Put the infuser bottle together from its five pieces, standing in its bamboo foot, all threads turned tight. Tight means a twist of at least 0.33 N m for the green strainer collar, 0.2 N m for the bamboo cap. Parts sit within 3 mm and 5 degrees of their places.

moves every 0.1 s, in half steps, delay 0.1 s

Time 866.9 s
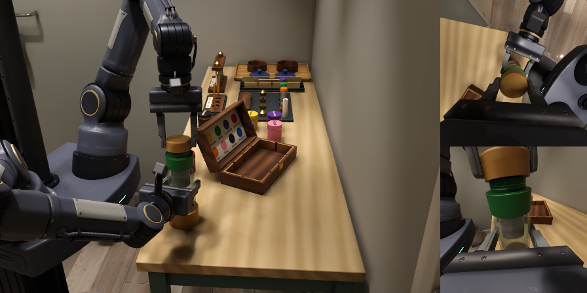C527 R478641481527518595596500472063e413589381 L477616477500599486400499498057e454540558

L498502498514500499500
L498504500514500499500
L498506502514500499500
L498506504
L498506506502500500500
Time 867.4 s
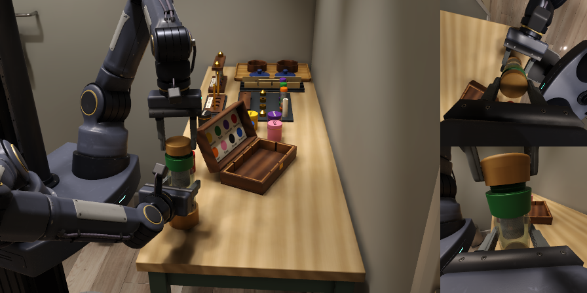C527 R478641481528517595596500472063e413589380 L477617476500600499400500498057e458541551

L498504506e510506501
Le510506499
hold
hold
L498504504502546500504
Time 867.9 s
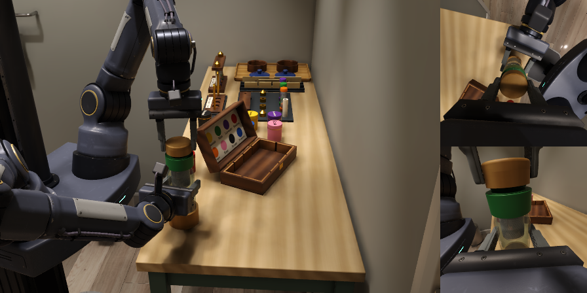C527 R478642481527518595596500472063e413589381 L477617476500600499400500498056e459542551

L498504504502590500500
L498504504502608500500
L498504504502612500500e526516504
L498504504502610500500
L498504504500610500500
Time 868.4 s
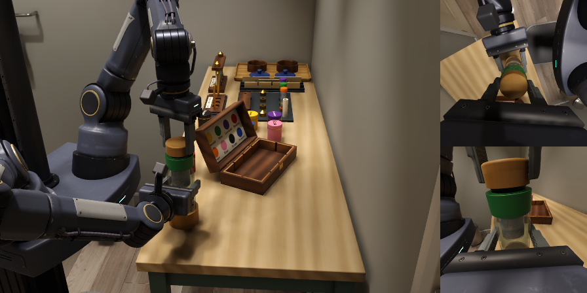C527 R478642481528518594596500472063e413589381 L476618477500600500425500566057e462544552

L498504502500608500500e528518506
L498504502500608500500
L500502502500610500500
L498502502500610500500e530524504
L498502502500610500500
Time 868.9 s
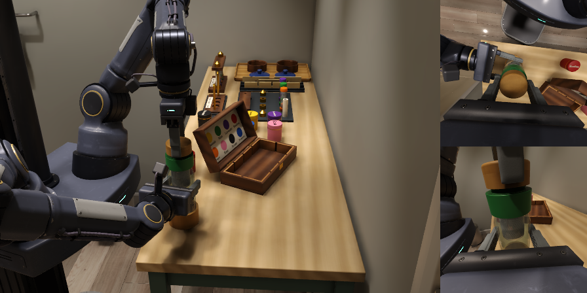C527 R478642481528518594596500472063e413589381 L476618477500600500516500599057e469548554

L498502502500610500500e534528504
L498502502500608500500
L498502502500610500500e534532502
L498502502500610500500
L498502502500612500500e536536500
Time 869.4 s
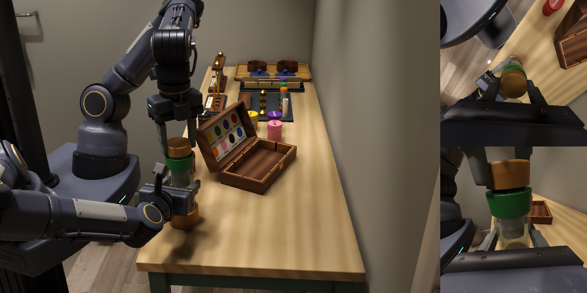C527 R478641481528518595596500472063e413589381 L476618477500600500592500539057e477555555

L498502502500608500500
L498502502500610500500e536540498
L498502502498608500500
L498502502498610500500e534544494
L498502502500608500500
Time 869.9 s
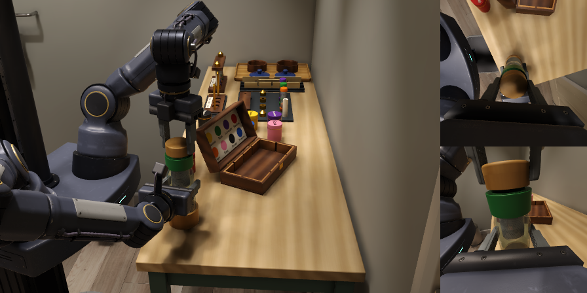C527 R478642481528518594596500472063e413589381 L477618477500600500580500441057e486565554

L498502500500610500500e521530491
L498502502500610500500e514520495
L498502502500610500500e506508500
L498502502500608500500e504506500
L498502502500608500500e502502500
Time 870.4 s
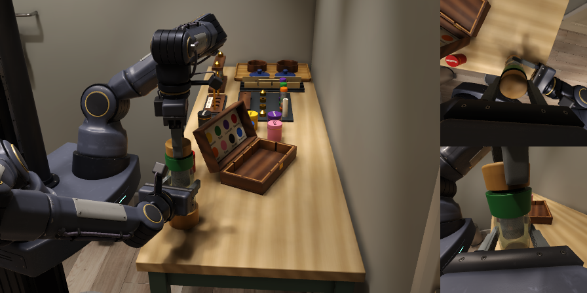C527 R478642481528518594596500472063e413589381 L477618477500600500491500400057e491571553

L498502502500608500500e496496502
L496502502500610500500
L496502502500610500500
L498502502500602500500
L498502502500580500500
